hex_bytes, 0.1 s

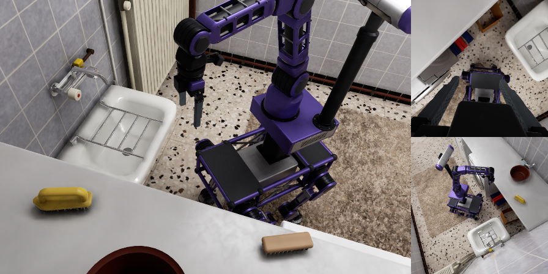R -4 680 651, 0 100 0, -47 0 88, 80. Camera 1825, 5 77 64, 100 -6 0

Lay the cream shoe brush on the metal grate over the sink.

8017FF7FF8018027FF000
